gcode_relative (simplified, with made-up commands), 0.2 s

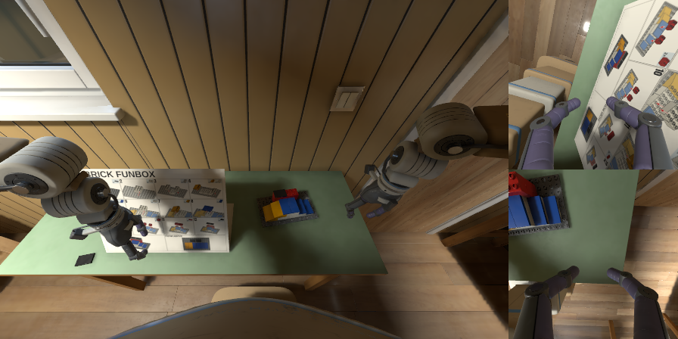R 338 -324 152, 0 0 -100, 0 -100 0, 42, tips 0 -30 146, 0 29 146. L 266 314 130, 0 0 -100, 93 37 0, 39, tips 0 28 146, 0 -27 147. Base. Head 0 48. Camera 97 0 627, 67 0 -74, 0 -100 0

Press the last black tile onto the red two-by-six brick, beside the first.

T1 G91 G1 X0.0 Y0.3 Z0.1
T2 G91 G1 X-3.6 Y55.2 Z-9.8 A-0.4 B0.2 C-2.5 S39.0
